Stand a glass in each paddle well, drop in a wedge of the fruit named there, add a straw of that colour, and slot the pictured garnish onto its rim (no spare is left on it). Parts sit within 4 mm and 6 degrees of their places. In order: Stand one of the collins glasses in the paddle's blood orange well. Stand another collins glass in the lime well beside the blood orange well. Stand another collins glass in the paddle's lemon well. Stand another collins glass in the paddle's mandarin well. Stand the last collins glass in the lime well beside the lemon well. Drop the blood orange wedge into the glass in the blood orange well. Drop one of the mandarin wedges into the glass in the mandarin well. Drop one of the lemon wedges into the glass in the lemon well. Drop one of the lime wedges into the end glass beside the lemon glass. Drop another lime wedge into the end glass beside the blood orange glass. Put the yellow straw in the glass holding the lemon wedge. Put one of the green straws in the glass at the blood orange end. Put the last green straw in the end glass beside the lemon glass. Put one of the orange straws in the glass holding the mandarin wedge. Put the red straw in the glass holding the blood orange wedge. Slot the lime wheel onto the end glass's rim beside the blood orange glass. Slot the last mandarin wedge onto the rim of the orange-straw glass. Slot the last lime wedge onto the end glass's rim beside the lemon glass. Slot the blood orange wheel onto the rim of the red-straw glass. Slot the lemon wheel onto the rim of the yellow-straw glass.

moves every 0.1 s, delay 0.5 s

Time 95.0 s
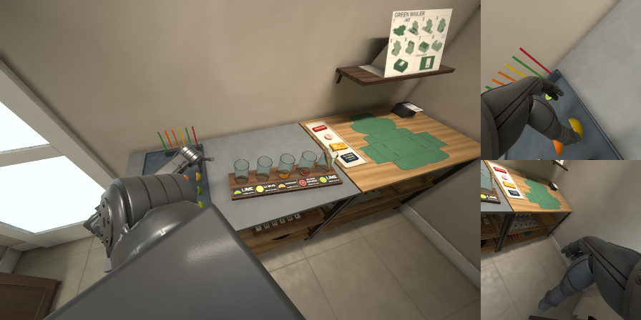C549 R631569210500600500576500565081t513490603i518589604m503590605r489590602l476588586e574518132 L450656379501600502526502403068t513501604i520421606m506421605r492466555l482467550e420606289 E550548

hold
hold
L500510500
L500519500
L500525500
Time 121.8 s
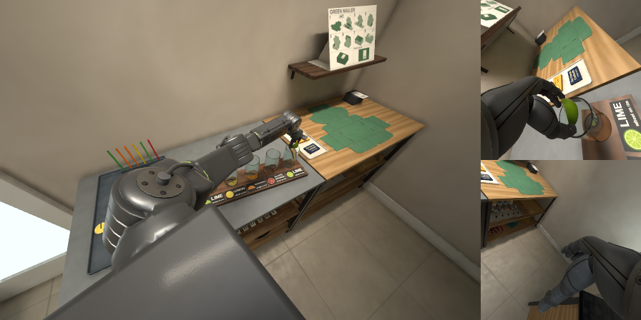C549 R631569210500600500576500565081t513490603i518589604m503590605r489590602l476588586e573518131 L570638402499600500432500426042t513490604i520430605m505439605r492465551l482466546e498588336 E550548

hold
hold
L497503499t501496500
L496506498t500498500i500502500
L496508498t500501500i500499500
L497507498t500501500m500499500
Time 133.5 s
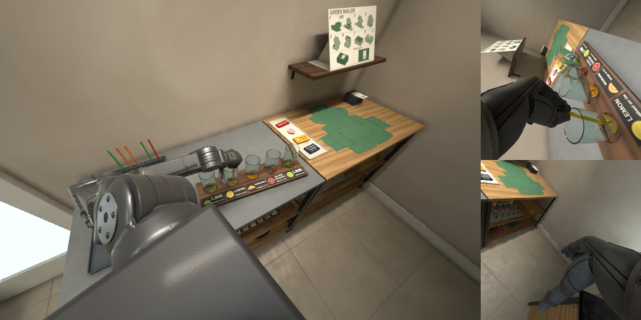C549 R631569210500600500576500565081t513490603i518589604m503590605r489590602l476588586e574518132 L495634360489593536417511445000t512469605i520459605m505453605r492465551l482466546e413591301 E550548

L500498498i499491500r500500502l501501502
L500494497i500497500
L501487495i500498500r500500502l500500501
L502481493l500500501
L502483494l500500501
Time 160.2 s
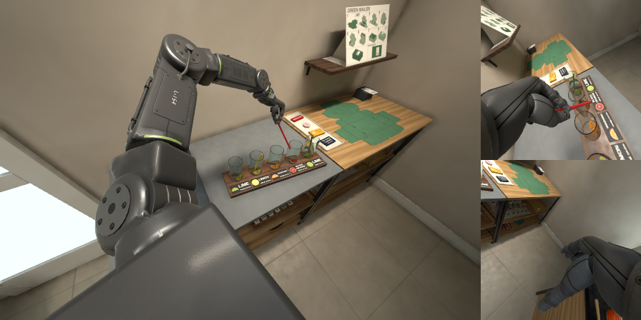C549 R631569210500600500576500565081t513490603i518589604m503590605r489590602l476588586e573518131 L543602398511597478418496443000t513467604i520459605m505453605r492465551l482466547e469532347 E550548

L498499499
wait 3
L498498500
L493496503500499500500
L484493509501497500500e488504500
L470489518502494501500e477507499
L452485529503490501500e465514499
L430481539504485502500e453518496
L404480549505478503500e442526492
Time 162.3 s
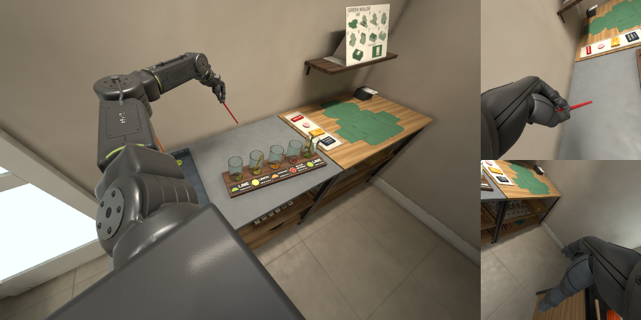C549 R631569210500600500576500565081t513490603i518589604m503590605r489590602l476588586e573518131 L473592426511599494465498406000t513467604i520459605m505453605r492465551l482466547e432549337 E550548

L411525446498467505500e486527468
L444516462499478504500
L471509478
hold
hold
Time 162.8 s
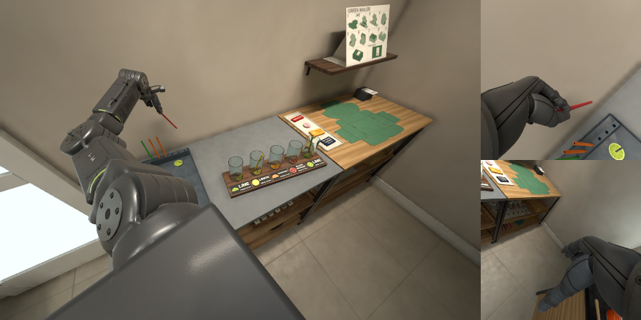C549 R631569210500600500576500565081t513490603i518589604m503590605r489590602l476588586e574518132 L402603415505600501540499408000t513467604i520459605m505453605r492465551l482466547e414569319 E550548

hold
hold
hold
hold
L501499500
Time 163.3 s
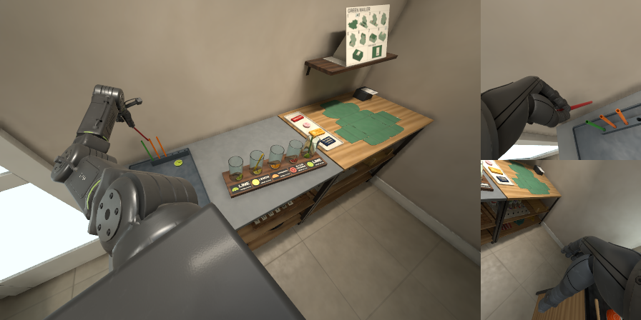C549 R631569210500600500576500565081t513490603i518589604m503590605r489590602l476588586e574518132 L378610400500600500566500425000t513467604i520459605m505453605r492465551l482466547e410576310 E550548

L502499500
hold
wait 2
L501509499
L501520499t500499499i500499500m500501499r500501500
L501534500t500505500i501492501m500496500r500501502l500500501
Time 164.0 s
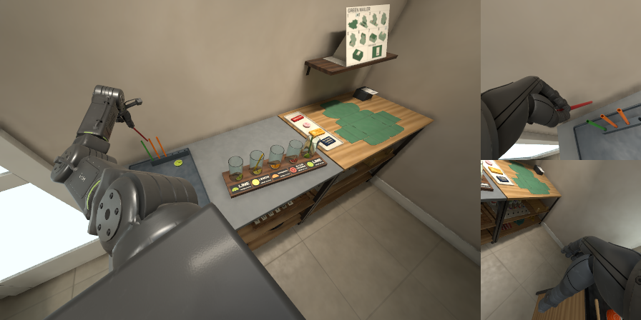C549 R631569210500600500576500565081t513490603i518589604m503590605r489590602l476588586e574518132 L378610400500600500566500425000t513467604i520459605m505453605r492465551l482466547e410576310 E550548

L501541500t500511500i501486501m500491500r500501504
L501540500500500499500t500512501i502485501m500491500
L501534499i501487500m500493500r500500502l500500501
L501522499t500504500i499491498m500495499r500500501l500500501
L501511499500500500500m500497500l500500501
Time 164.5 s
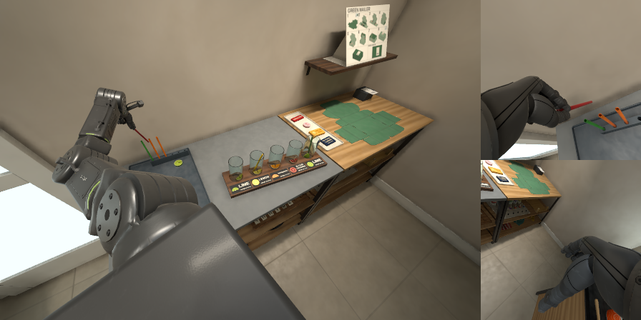C549 R631569210500600500576500565081t513490603i518589604m503590605r489590602l476588586e574518132 L378613401500600500566500425000t513467604i520458605m505452605r492465551l482466547e410576310 E550548

Li497497499l500500501
Li498499500
Li498501500m501501500l501501501
Li499502500l501501501
L500501499t500498500i499500501m501502500
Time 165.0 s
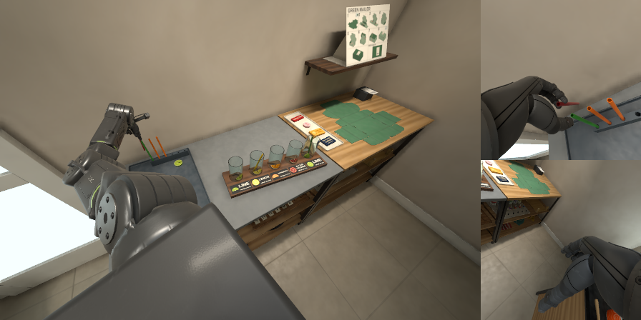C549 R631569210500600500576500565081t513490603i518589604m503590605r489590602l476588586e574518132 L378627401500600500566500425026t513479605i521440605m505441605r492466555l482466548e412581310 E550548

L500509499t500496500i500503501m501505500
L500518499
L500524499t500496500i500499500m500505500
L499525499t500497500i500498500m500505500
L500518499t500497500m500504500
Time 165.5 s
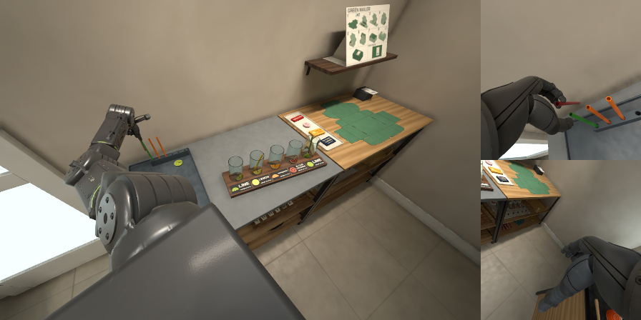C549 R631569210500600500576500565081t513490603i518589604m503590605r489590602l476588586e574518132 L378627401500600500566500425027t513479604i520438604m505441605r492466555l482467550e413581310 E550548

L500510499t500497500m500505500
Lt499497500m500505500
Lt499497500m500505500
Lt500496500m500505500
Lt500498500m500503500
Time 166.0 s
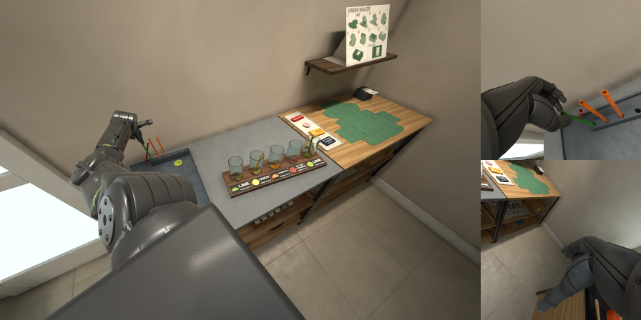C549 R631569210500600500576500565081t513490603i518589604m503590605r489590602l476588586e574518132 L378635401500600500567500425018t513474604i520438605m505448605r492466555l482467550e414583311 E550548

Lt500497499i500503500m500502499
Lt500496498r500500498l500500498
Lt500495498i500504499m500503498
Lt500498500i500501500m500502500r500500499l500500499
L500498499t500501501i500497500m500500501r500500501l500500501
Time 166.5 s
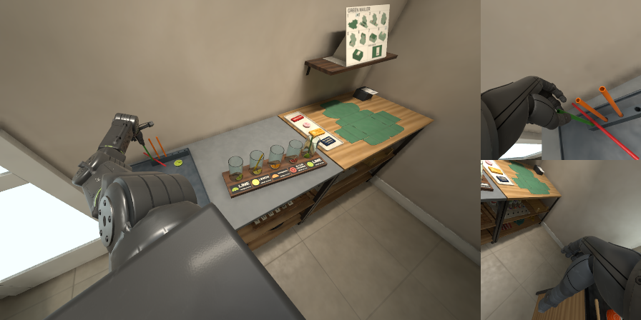C549 R631569210500600500576500565081t513490603i518589604m503590605r489590602l476588586e574518132 L378636401500600500566500425012t513471605i520437606m505454606r492466555l482467550e415584311 E550548

Lt500502500i500495500m500499500
L500498499t500503500i500495500m500498500
Lt500503500i500496500m500497499l500500501
Lt500504500i500496500m500496500
L500494499t500506500m500490500
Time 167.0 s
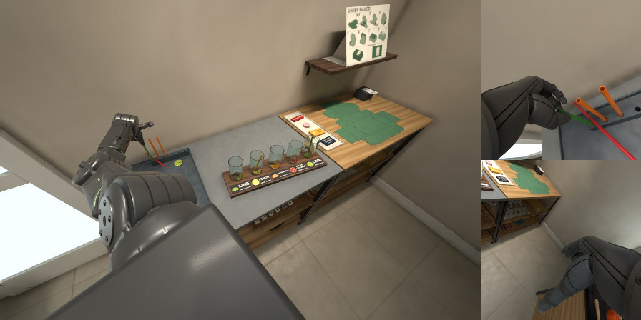C549 R631569210500600500576500565081t513490603i518589604m503590605r489590602l476588586e574518132 L378637401500600500566500425010t513470604i520441605m506454606r492466554l482467548e415584311 E550548

L500487499i500499500m500491500
L500480499i500502500
L500474500i500504500r500500501
L500477500500500501500i500505500
L501484500i500505500e496492499
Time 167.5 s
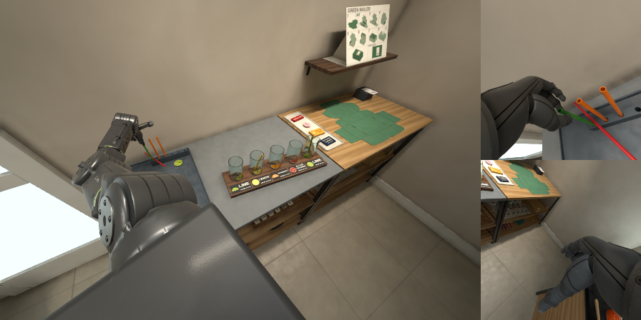C549 R631569210500600500576500565081t513490603i518589604m503590605r489590602l476588586e574518132 L378636401500600500566500425018t513474605i520434605m506451606r492466555l482467550e415584311 E550548

Li500505500
Li500504500
Li500503500
L500499499
Lm500501500
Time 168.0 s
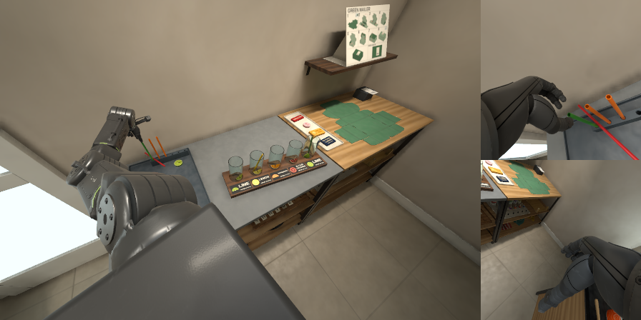C549 R631569210500600500576500565081t513490603i518589604m503590605r489590602l476588586e574518132 L378629401500600500566500425026t513478605i520437605m506442606r492466556l482467550e413582311 E550548

L500505498t500495500i500505500m500506500
L500514497501500499500
L500522497i500505500m500506500
L500525498t500495500i500505500m500506500
L500521499t500495500i500505500m500506500
L500513499i500505500m500506500
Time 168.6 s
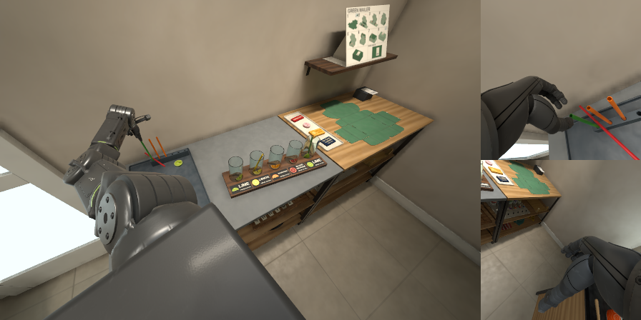C549 R631569210500600500576500565081t513490603i518589604m503590605r489590602l476588586e574518132 L378628401499600500566500425023t513479605i520443605m506443606r492466556l482467550e413581310 E550548

Lt499495500i500505500m500506500
Lt499495500i500505500m500505500
Lt500496500i500506500
Lt501496498i499502499m499503498r500500499
Lt501495498i499502499r500500498l500500498
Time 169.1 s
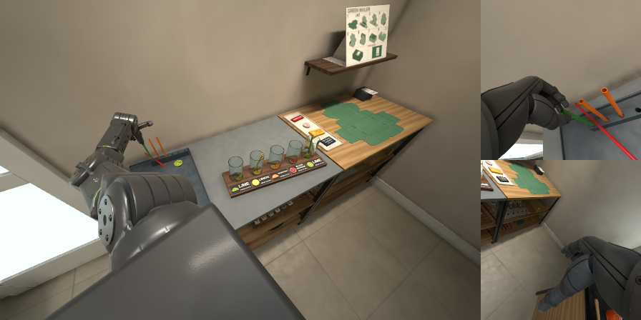C549 R631569210500600500576500565081t513490603i518589604m503590605r489590602l476588586e574518132 L378635400500600500566500425008t513472605i520450605m506451606r492466556l482467550e414584310 E550548

Lt501493498i499503498m499504498r500500497
Lt501492498i499503498m500504499l501500498
L500500500r500500498l501499498
hold
hold
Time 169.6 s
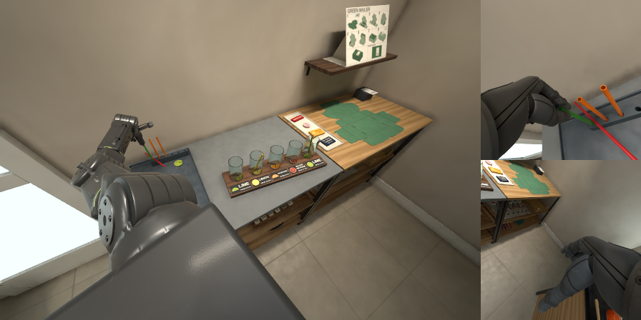C549 R631569210500600500576500565081t513490603i518589604m503590605r489590602l476588586e574518132 L378637400500600501566500425000t513469605i521454607m506457606r492466556l482467550e414584311 E550548

Lt501491498i500502499r500499499l500500499
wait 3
L500488499
L500474499
L501461497
L503454493
L508455483
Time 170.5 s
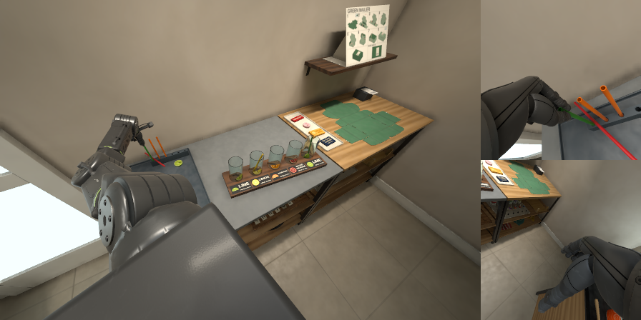C549 R631569210500600500576500565081t513490603i518589604m503590605r489590602l476588586e574518132 L378637400500600500566500425000t512469605i520457606m505459606r492466551l482466546e414584311 E550548

L514458474
L522463474500504500500e485500469
L532467479500510501500
L549473484500519501500
L565477485500527502500
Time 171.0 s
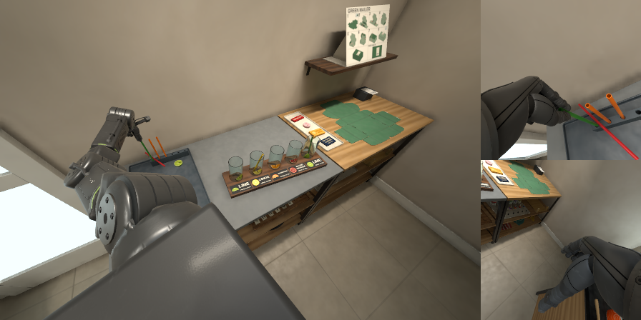C549 R631569210500600500576500565081t513490603i518589604m503590605r489590602l476588586e574518132 L378628400500600500566500425000t512469605i520457606m505459606r492465551l482466546e412582309 E550548

L579481485500532502500
L586483484500535502500e496503484
L589486484500537502500e496499489
L590487484501537502500
L590488483500538501500
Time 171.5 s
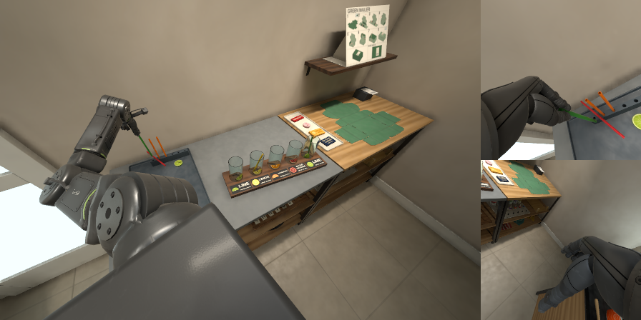C549 R631569210500600500576500565081t513490603i518589604m503590605r489590602l476588586e574518132 L387613392500600501560501420000t512469605i520457606m505459606r492465551l482466546e407582299 E550548

L590489483500538501500
L590488484500538501500
L590488484501538502500e504491522
L591488484501538502500e505487528
L590489483500538502500e508484534
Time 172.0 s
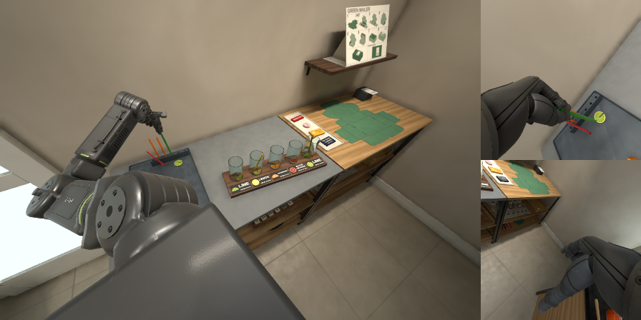C549 R631569210500600500576500565081t513490603i518589604m503590605r489590602l476588586e574518132 L419607387496600503520504402000t512469605i520457606m505459606r492465551l482466546e405583293 E550548

L590490483500537502500e512481540
L589490484500537501500e515478544
L583492484500535501500e519477545
L575495486500532501500e521482542
L562498488501526501500e521485536
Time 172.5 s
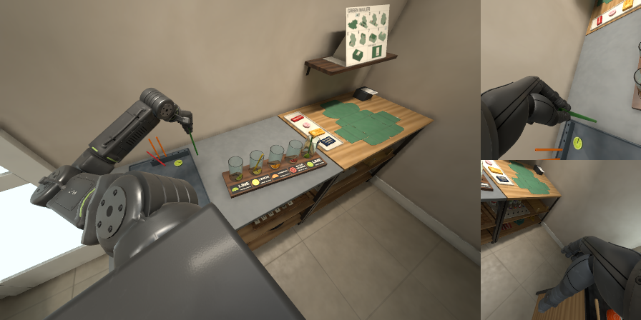C549 R631569210500600500576500565081t513490603i518589604m503590605r489590602l476588586e574518132 L453602382495600506470504405000t512469605i520457606m505459606r492465551l482466546e406580298 E550548

L548501491501520500500
L530502493500513500500
hold
hold
hold
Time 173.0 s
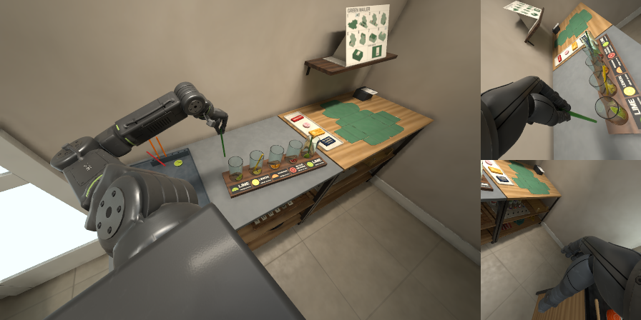C549 R631569210500600500576500565081t513490603i518589604m503590605r489590602l476588586e574518132 L486599376495600508430502429000t512469605i520457606m505459606r492465551l482466546e412572315 E550548

hold
hold
L498510496502500501500
L496522492504500502500e495512490
L497538489506500504500e495517488
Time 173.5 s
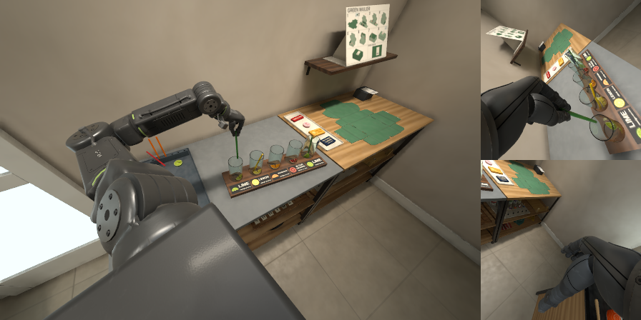C549 R631569210500600500576500565081t513490603i518589604m503590605r489590602l476588586e574518132 L498599374496599510418502442000t512468605i520457606m505459606r492465551l482466546e416568322 E550548

L501547488508499506500
L506554487510499507500
L509557487511500508500
L510556488511500507500
L510553489511500507500t501493498i500501500m500503499
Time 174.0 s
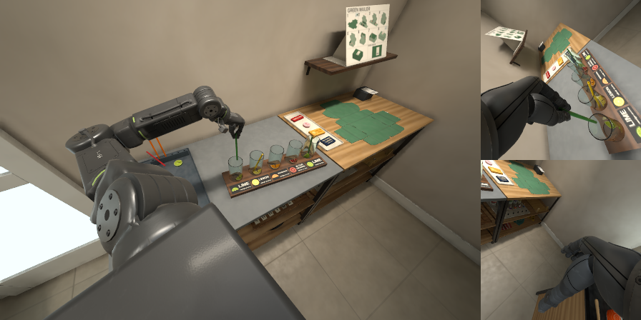C549 R631569210500600500576500565081t513490603i518589604m503590605r489590602l476588586e574518132 L498603373495599512418502442000t512468605i520457606m505459606r492465551l482466546e416569321 E550548

L507544492509500505500t501497498i500497500m500499499l500500501
L503534496t500505499i500492500m500490500r500500502l500501502
L500523499503500502500t500511500i500489500m500486500r500501503l500501503
L499515500t500512500i499490499m500485500l500501503
Lt500508500i499491498m500487500
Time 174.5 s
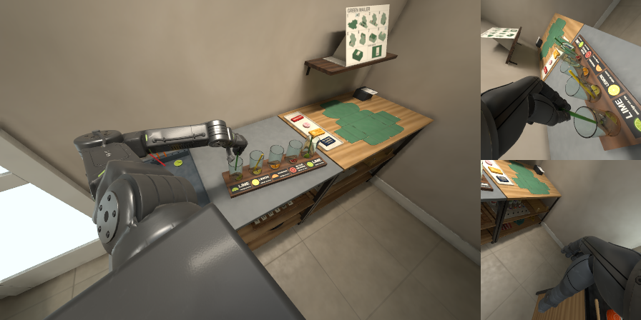C549 R631569210500600500576500565081t513490603i518589604m503590605r489590602l476588586e574518132 L500624369485596524419502442000t512468605i520456606m505459606r492465551l482466546e417572321 E550548

Lm500490500r500500502l500500501
Lt500501500i499498499m500496500
Li500501500m500501500
L499497499i500502501m500503500
L500494498m500503500e499495501
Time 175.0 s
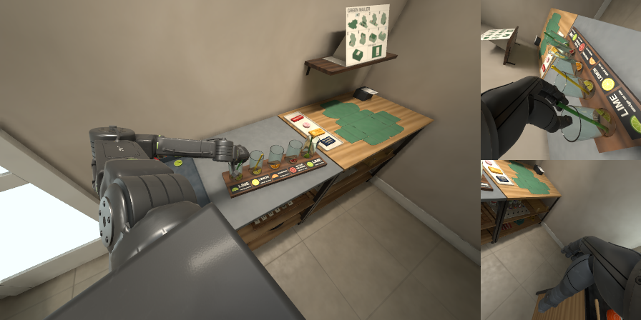C549 R631569210500600500576500565081t513490603i518589604m503590605r489590602l476588586e574518132 L502636368481593531419502442020t513477605i521444606m505445605r492466554l482468549e421572325 E550548

L501487495
L501482492
L501483493
hold
hold
hold
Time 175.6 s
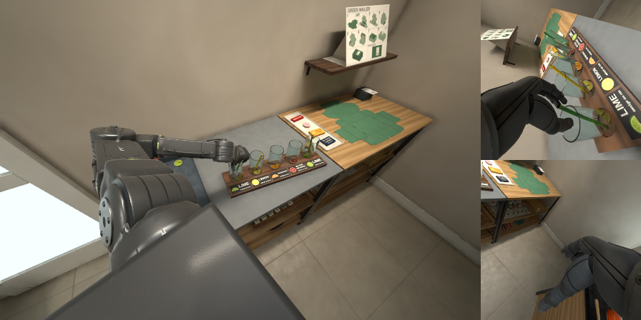C549 R631569210500600500576500565081t513490603i518589604m503590605r489590602l476588586e574518132 L502636368480593531419502442025t513479605i520442605m505441605r492466556l482468550e421572326 E550548

hold
hold
hold
hold
L499499499
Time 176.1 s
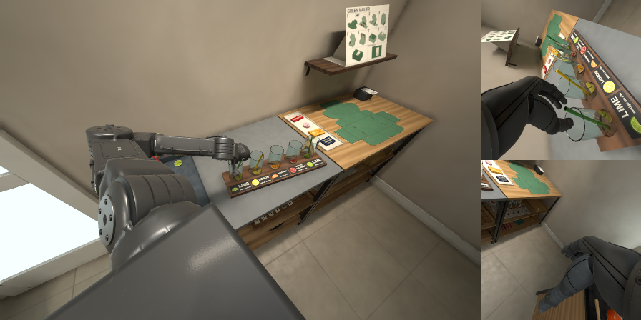C549 R631569210500600500576500565081t513490603i518589604m503590605r489590602l476588586e574518132 L502631366480593531419502442024t513479605i520442605m505442605r492466556l482468550e420571325 E550548

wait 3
L499498502501500500500
L495494514503497500500
L487486538506492500500
L472474566510485500500e499508496
L452460592513478499500e498513493
L425448609514470498500e498518491
L395441613512463497500e499520490
L365444603508458494500e501523490
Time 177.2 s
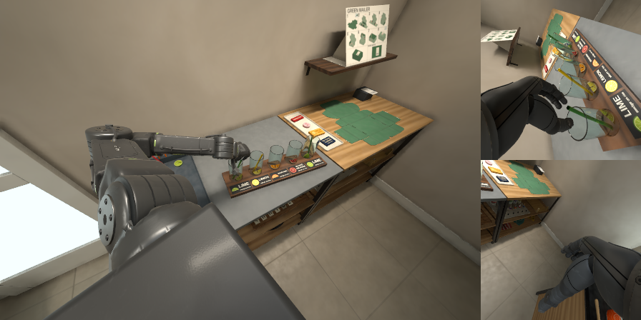C549 R631569210500600500576500565081t513490603i518589604m503590605r489590602l476588586e574518132 L501630369480593532420503441024t513479605i520442605m505442605r492466556l482468550e420571325 E550548

L340457580502455490500e502525489
L328479550497456485500e503527488
L330505519492458480500e505528488
L347531491489463477500e506527489
L374549473487469475500e507524490
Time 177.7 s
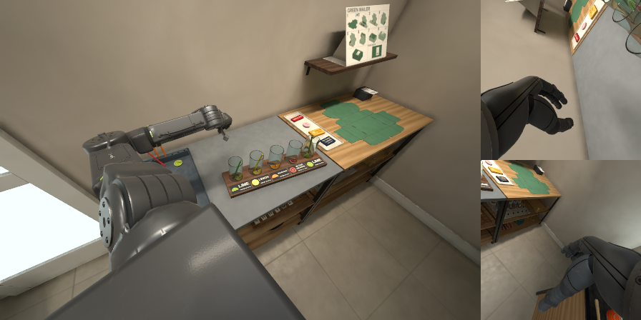C549 R631569210500600500576500565081t513490603i518589604m503590605r489590602l476588586e574518132 L477613406470588537444515418024t513479605i520442605m505442605r492466556l482468550e419575323 E550548

L406558463488476476500e507522491
L436555464490483479500e506518493
L462543472493489485500e505513495
L480526482
hold
